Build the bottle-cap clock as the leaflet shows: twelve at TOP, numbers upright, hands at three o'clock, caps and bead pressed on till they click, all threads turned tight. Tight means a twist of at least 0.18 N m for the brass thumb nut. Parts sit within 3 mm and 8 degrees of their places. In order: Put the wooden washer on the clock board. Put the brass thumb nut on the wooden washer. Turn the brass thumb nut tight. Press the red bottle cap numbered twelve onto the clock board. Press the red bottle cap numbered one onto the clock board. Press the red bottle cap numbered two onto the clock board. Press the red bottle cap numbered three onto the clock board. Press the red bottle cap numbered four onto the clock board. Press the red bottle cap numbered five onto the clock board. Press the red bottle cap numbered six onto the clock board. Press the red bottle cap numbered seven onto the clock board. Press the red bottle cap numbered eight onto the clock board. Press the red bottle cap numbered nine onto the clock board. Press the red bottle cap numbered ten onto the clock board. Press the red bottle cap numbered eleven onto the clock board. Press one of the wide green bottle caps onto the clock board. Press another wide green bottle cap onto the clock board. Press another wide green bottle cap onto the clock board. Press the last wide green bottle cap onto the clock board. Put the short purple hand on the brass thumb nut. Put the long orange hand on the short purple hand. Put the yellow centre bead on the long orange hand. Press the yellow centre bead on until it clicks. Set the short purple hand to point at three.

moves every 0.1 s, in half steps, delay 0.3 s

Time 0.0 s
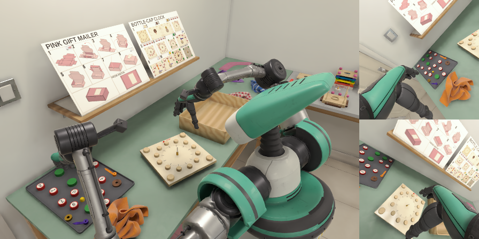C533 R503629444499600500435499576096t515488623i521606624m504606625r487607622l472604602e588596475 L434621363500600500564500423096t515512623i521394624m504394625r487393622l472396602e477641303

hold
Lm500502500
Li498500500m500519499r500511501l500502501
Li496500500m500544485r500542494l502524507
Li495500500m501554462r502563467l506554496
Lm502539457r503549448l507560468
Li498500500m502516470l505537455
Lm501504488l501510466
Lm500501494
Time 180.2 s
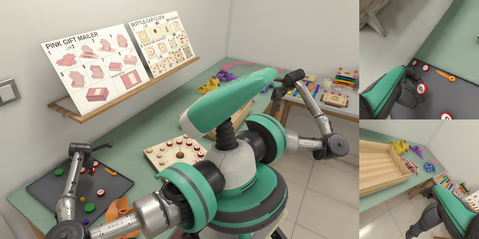C533 R624656522499600500512500599096t515488623i521606624m504606625r487607622l472604602e650658437 L405686435500600500551500414022t515473624i524434625m506437625r490458556l478459552e430645332

L608490558500504500500
L615490541500504500500e491490560
L619490526500504500500e495486555
L623488514499504502500
L624492502498504499500
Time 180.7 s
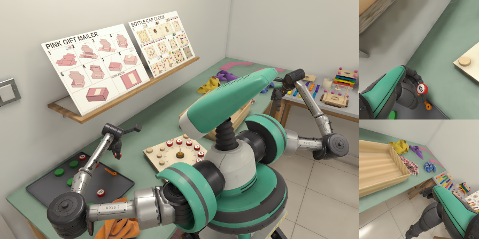C533 R624656522499600500512500599096t515488623i521606624m504606625r487607622l472604602e650658437 L428683454500600500548500412022t515473624i524434625m506437625r490456556l478458551e425644348

L624490496498504499500
L624490490
L623488483500504500500e510478574
L623490479500504500500
L621490478498504499500
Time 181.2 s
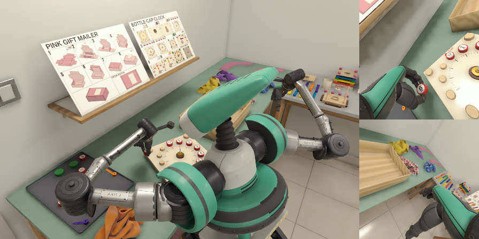C533 R624656522499600500512500599096t515488623i521606624m504606625r487607622l472604602e650658437 L461680457500600500545500411022t515473624i524434625m506437625r490456556l478458551e424642363

L617496477498504499500
L611508476498504501500e540482599
L598524478e543488589
L578538483500504500500t501476492m500511495
L554542486
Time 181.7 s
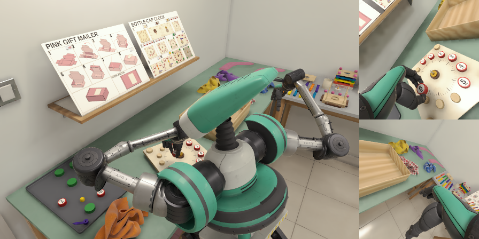C533 R624656522499600500512500599096t515488623i521606624m504606625r487607622l472604602e650658437 L494678452500600501542501409022t515473624i524434625m506437625r490456556l478458551e429637386

L529540492
L511530497498502499500
L502518499
L501510498501502498500
L500504500
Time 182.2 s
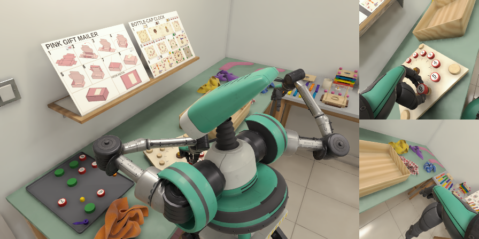C533 R624656522499600500512500599096t515488623i521606624m504606625r487607622l472604602e650658437 L510688449500600500540500409022t514473624i524435625m507437625r490456556l478458551e438638403

L500502500
hold
hold
hold
L498502499499498502500
L498504501499492502500
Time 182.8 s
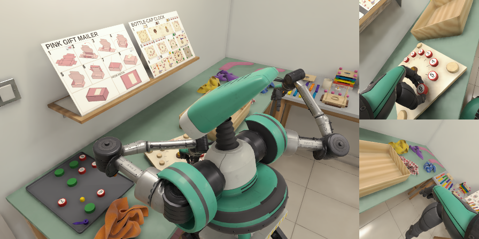C533 R624656522499600500512500599096t515488623i521606624m504606625r487607622l472604602e650658437 L510690449500600500539500408022t514473624i524435625m507437625r490456556l478458551e438639403

L499506502499490502500
L500510500
L500510500
L500510500
L500510500
L500512500
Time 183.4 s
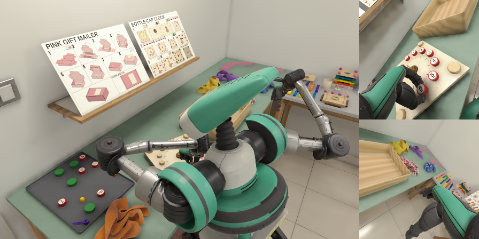C533 R624656522499600500512500599096t515488623i521606624m504606625r487607622l472604602e650658437 L510692449499600500544500410022t514473624i524435625m507437625r490456556l478458551e439640405

L501512498
L501510498t503476492m499511495
L501514498
L501518498
L499522498
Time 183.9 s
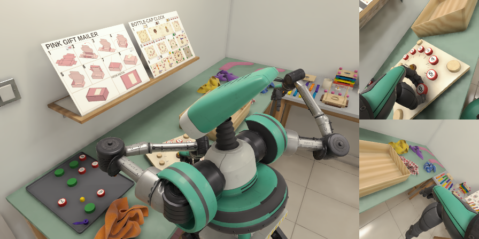C533 R624656522499600500512500599096t515488623i521606624m504606625r487607622l472604602e650658437 L510694449499600500544500410022t514473624i524435625m507437625r490456556l478458551e439641405

L499500502500500500500
L500500500498500499500
hold
hold
hold
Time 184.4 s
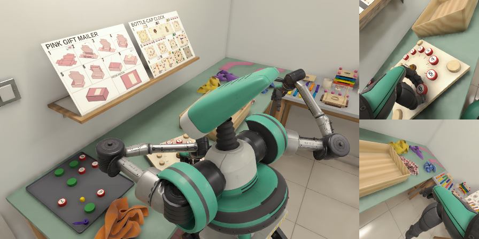C533 R624656522499600500512500599096t515488623i521606624m504606625r487607622l472604602e650658437 L510694449499600501544501410022t513473624i523435625m506437625r490456556l478458551e439642405

hold
Lt503479494i499511497m500510496
L501502498498500499500t501491498i500505499m500504499
Lt500501500i500499500m500499500
Lt500501500i499499500
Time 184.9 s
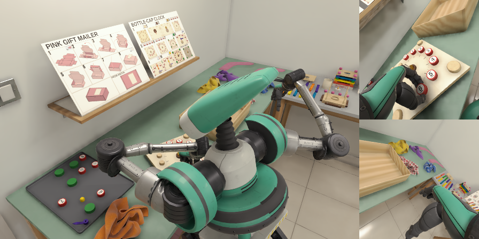C533 R624656522499600500512500599096t515488623i521606624m504606625r487607622l472604602e650658437 L510694449499600501544501410022t513473624i523435625m506437625r490456556l478458551e439642405

Lt500501500i499498500m500498500
Lt500501500i500498500m500498500
Lt500504500i500495500m500495500
Lt501504500i500494500m500494500r500500503l500501501
Lt501501500i500494500r500502506l501502505
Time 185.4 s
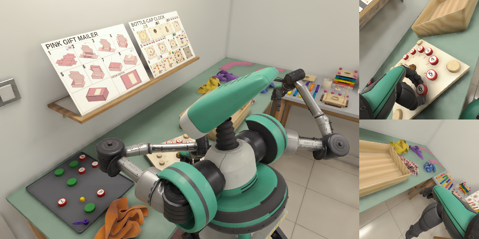C533 R624656522499600500512500599096t515488623i521606624m504606625r487607622l472604602e650658437 L510694449500600500544500410027t513476624i523433625m506435625r490456556l478458551e439642405

Lt501499500i500495500r500504505l500502504
Lt501499500r500502505l501502505
L500490500r500500502l501501504
L500476500498500499500i501498501r500500502l501500504
L500474500i500501500r500500502l500500502
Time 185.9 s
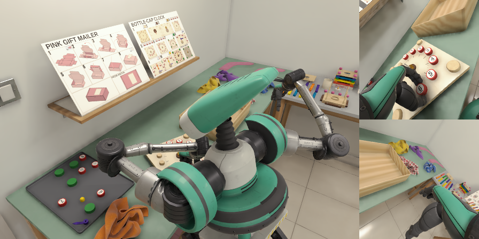C533 R624656522499600500512500599096t515488623i521606624m504606625r487607622l472604602e650658437 L510695449500600500544500410035t514478624i523428625m506429625r490460562l478461556e439642405

L501482498i500503500
L501490498r500500502
hold
hold
Lt500499500i500501500m500501500
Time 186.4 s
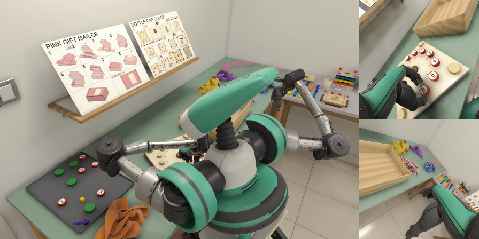C533 R624656522499600500512500599096t515488623i521606624m504606625r487607622l472604602e650658437 L510690449500600499544499410035t515478624i524428625m506429625r490459565l479461559e439640404

Lt500493500i500506500m500507500
Lt500489500i500511500m500512500
Lt500489500i500512500m500512500
Lt500499500i500501500m500501500
Lt501491497i499504498m500504498r500500498l500500499
Lt500498500i500503500m500502500r500500499l501500500
